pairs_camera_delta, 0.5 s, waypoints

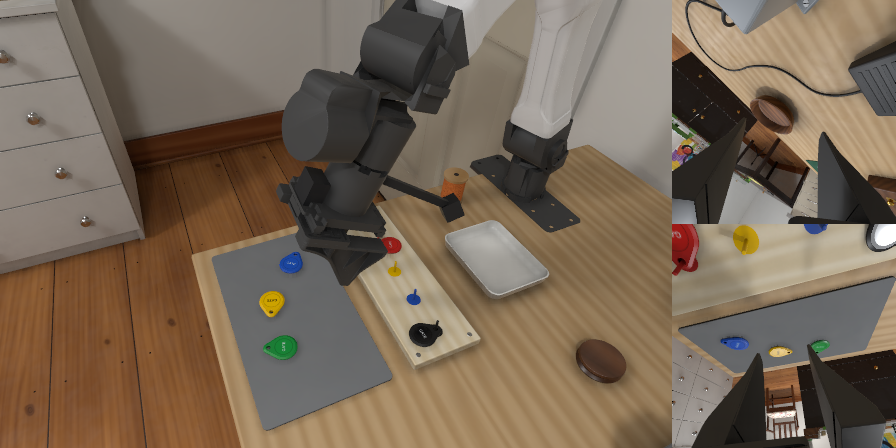R 5 47 533, -42 75 51, 35 65 -68, 47. L 323 298 189, -60 70 37, 73 68 -11, 75. Camera 1225, 1 -73 -68

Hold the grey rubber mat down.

R: position x=-58 y=+58 z=-36 rotation rx=-1.1 ry=+3.4 rz=+4.3 | L: position x=+0 y=+0 z=+0
